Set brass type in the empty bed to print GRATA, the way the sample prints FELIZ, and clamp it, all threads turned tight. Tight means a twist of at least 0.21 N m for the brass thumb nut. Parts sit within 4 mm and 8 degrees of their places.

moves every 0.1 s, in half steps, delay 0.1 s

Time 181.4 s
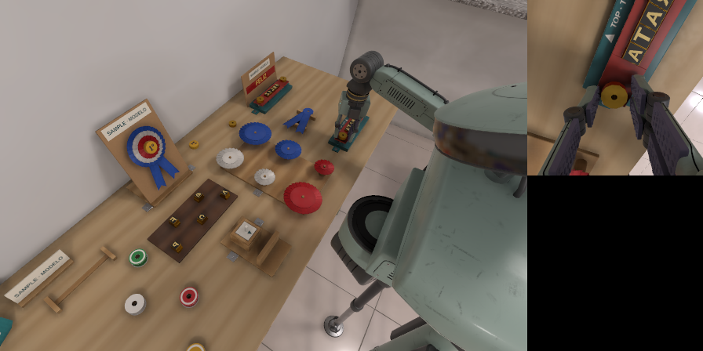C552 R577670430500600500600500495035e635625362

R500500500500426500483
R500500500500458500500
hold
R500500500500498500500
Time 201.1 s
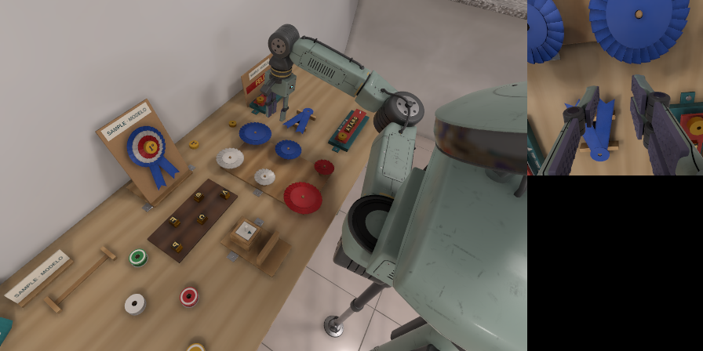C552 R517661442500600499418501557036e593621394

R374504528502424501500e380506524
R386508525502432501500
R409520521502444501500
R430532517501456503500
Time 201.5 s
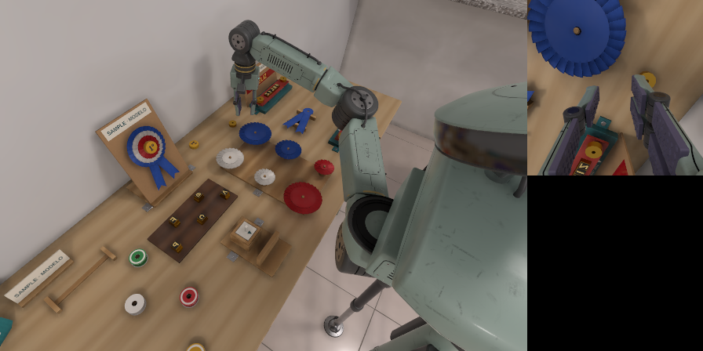C552 R491662448501600499400501508036e567623400

R455542514501470503500
R475542509502484501500
R490534504
R497526501
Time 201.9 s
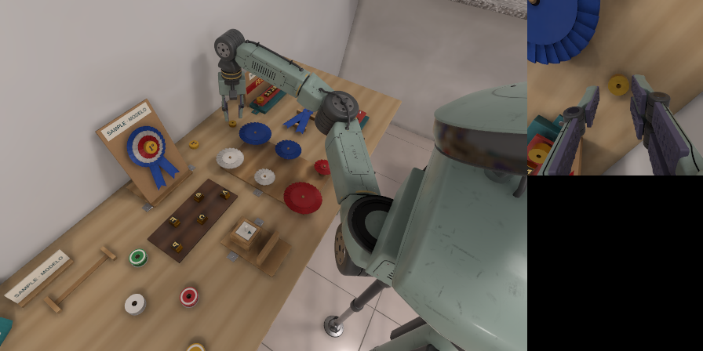C552 R482670450500600500401500489036e556627401

hold
hold
R500500500
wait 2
R497506501
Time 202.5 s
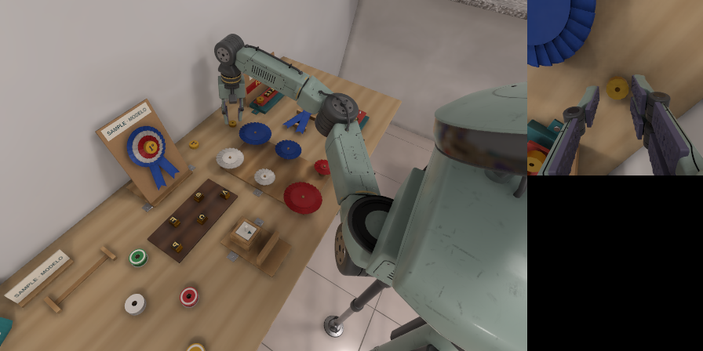C552 R482673450500600500401500489036e556629401

R495512502e498500499
R495520502e501500498
R498524499e504510502
R500522500e504510502
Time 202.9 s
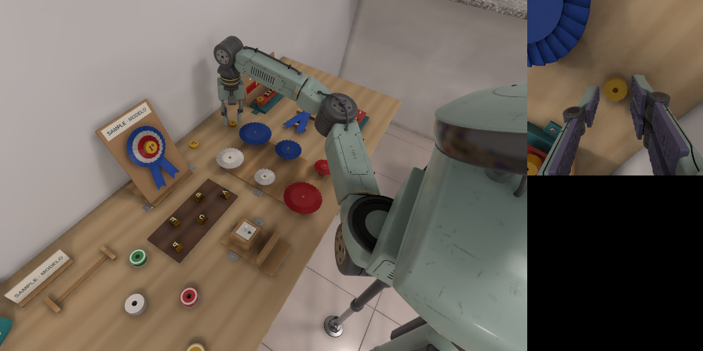C552 R482675451500600500401500489036e556629401

R500516500e504508502
hold
hold
hold
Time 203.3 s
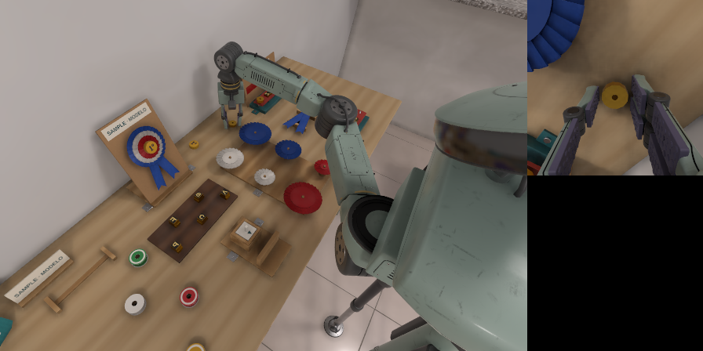C552 R482679450500600500401500489036e556631402

R502500501500500500483
hold
hold
hold
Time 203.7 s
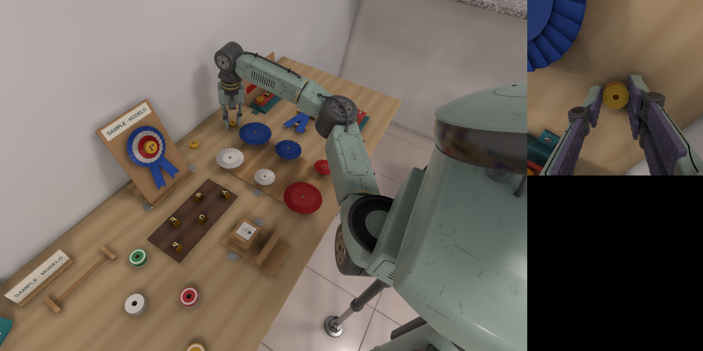C552 R482679450500600500401500489028e557631402

hold
hold
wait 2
R498482499
R500460500500498500500
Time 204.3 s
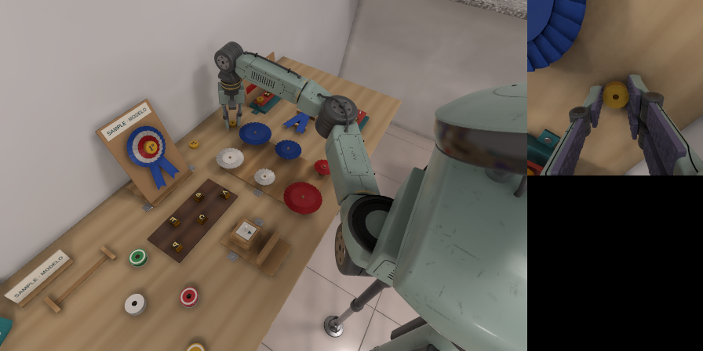C552 R482679450500600500401500489027e557631402

R504434502500496500500
R511422505500490500500
R529432510500476500500
R549446513500460500500e528470494
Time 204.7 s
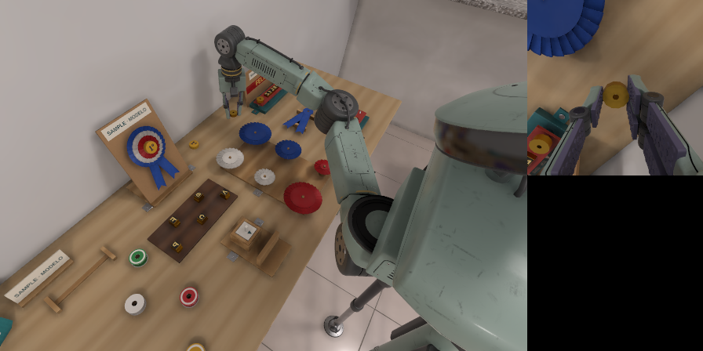C552 R483665451500600500401500483027e555626401

R575472522500440500500e550486499
R596490530500422500500e567498499
R615500536500406500500e578506499
R629500540500396500500e585508494
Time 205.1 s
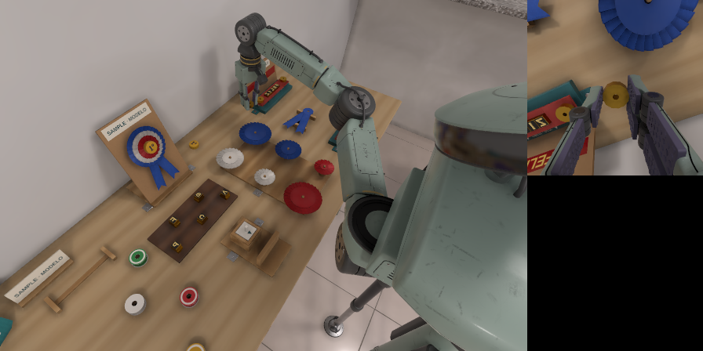C552 R500660456500600500420500441027e565623400

R635500540498390499500e581506488
R630502540498390499500e568506487
R637502541501388498500e566506486
R637500539501388498500e564506481
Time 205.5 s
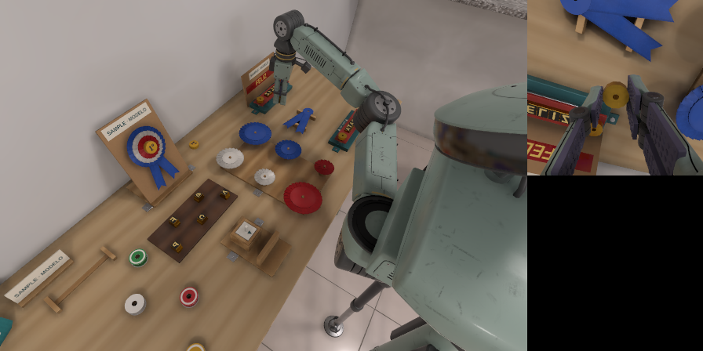C552 R528660465499600499486499401027e581624398

R643498530500392500500e565504479
R653498522500392500500e572500473
R667500508500394500500e583488461
R672500497501396498500e587490451
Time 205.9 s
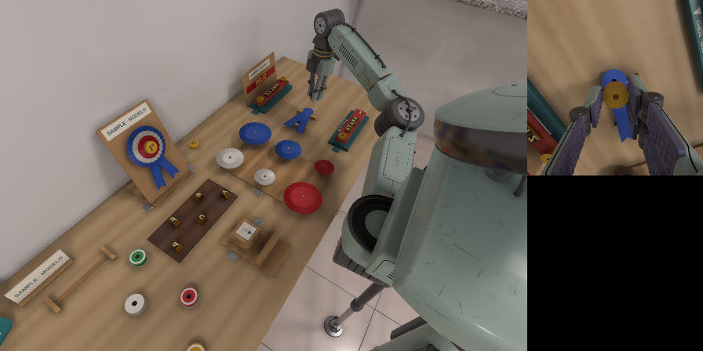C552 R559660470499600500559500420027e595625394

R665502488503404499500e582496453
R654508479500412500500e575506453
R618518477498432499500e560514460
R579528481500452500500e546520471
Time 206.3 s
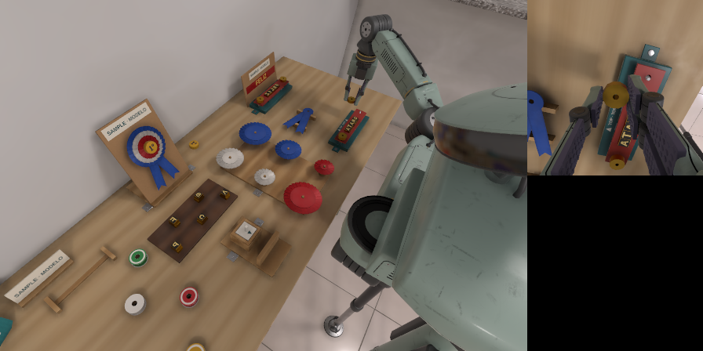C552 R593661467500600500596500473027e613625384

R543530490501470498500e527514481
R520526493499484497500e515514489
R503512497e503504497
R498504499
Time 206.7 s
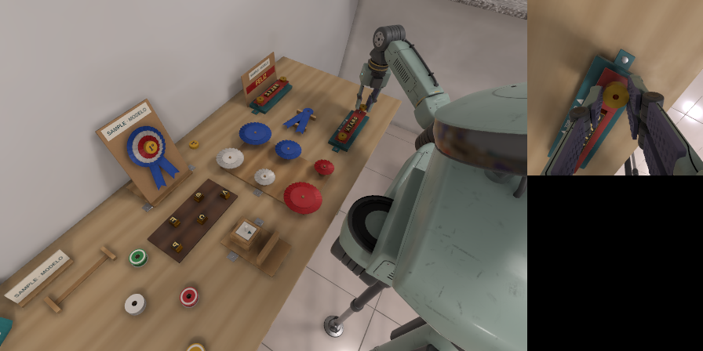C552 R601667465500600500600500491027e620628379

hold
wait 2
R497500501
R497502501
R497506501
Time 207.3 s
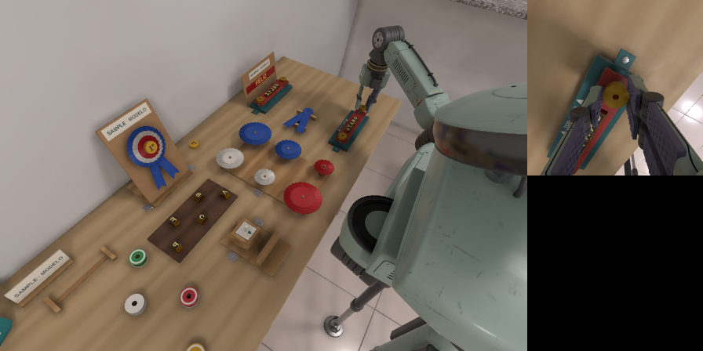C552 R601667465501600500600499491027e620628379

R499506502
R500506500
R500508500
R500508500
